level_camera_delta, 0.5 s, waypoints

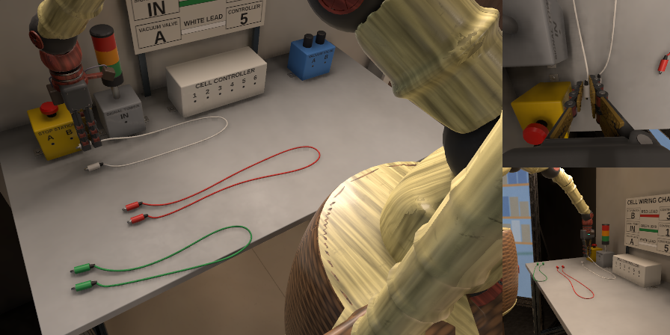R -349 661 686, 0 100 0, 53 0 -85, 13. Base. Camera 729, 5 73 68, 100 -7 0

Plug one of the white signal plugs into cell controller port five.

R673475553500565500487
